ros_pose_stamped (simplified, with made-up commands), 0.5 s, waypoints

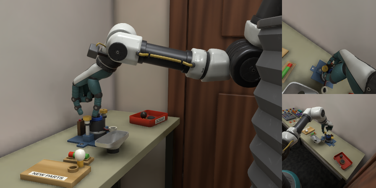R 490 -376 93, 0 0 -100, 90 -44 0, 19, tips 15 23 125, 16 70 126, 6 43 72, -10 40 61, -21 39 56. Base. Camera 349 397 284, -1 -98 -18, -100 1 0
pose: {position: {x: 0.4903, y: -0.3763, z: 0.0928}, orientation: {x: -0.849, y: -0.528, z: 0.002, w: 0.000}}
gripper: {position: 0.0191}
thumb: {thumb_x: 0.0145, thumb_y: 0.0228, thumb_z: 0.1245}
index: {index_x: 0.0161, index_y: 0.0704, index_z: 0.1256}
middle: {middle_x: 0.0061, middle_y: 0.0435, middle_z: 0.0717}
ring: {ring_x: -0.0098, ring_y: 0.0399, ring_z: 0.0614}
little: {little_x: -0.0215, little_y: 0.0389, little_z: 0.0560}
base: {forward: 0.0000, left: 0.0000, turn_left: 0.000}

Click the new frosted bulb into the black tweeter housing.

pose: {position: {x: 0.4907, y: -0.3766, z: 0.1047}, orientation: {x: -0.849, y: -0.528, z: 0.002, w: 0.000}}
gripper: {position: 0.0190}
thumb: {thumb_x: 0.0142, thumb_y: 0.0225, thumb_z: 0.1246}
index: {index_x: 0.0159, index_y: 0.0700, index_z: 0.1256}
middle: {middle_x: 0.0061, middle_y: 0.0434, middle_z: 0.0744}
ring: {ring_x: -0.0098, ring_y: 0.0401, ring_z: 0.0656}
little: {little_x: -0.0211, little_y: 0.0390, little_z: 0.0595}
base: {forward: 0.0000, left: -0.0002, turn_left: -0.001}
